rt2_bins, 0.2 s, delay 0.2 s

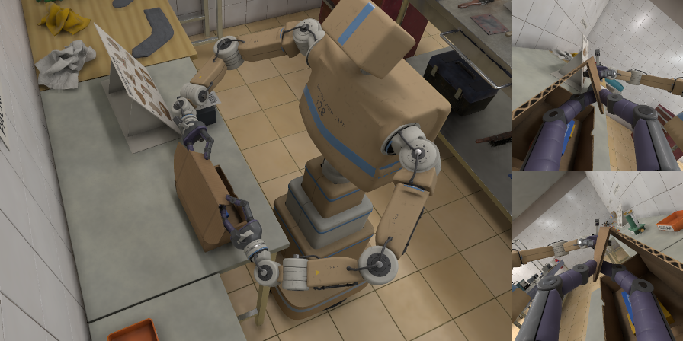R 486 -87 183, 8 99 10, 80 0 -61, 0, tips 0 -7 145, 0 6 145. L 488 86 185, 6 -99 10, -80 1 60, 0, tips 0 8 146, 0 -5 146. Base. Camera 741 679 1189, -30 -52 -80, -90 44 5

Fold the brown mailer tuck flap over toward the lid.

0 128 128 128 127 127 127 255 128 128 128 128 128 128 128 128 128 128 128 128 255 128 128 128 128 128 128 128 128 128
